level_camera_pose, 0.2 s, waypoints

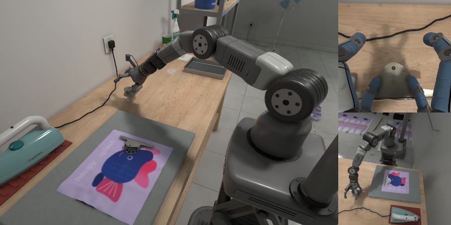R -186 477 859, -67 68 28, 72 51 47, 84, tips 0 -59 123, 58 0 123, 0 38 124, -41 0 124. Camera 585, 2 60 80, 100 -3 0
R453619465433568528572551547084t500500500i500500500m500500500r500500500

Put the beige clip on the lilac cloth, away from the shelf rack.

R453614452432571518566550556069m500493499r507500499
